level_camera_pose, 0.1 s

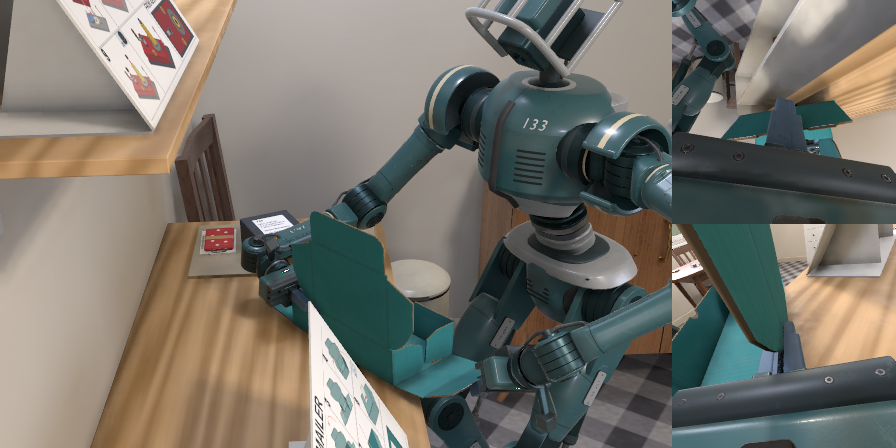R -51 819 1379, 62 20 -76, -78 1 -63, 3. L 226 846 1155, -45 69 56, -89 -29 -36, 0. Base. Camera 1670, -1 42 91, 100 2 0
R487705595562520424422501437003 L556711539455569556411471464000 B500500500

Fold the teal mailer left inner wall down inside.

R488705593561522424422501438000 L555706541454568558411460476000
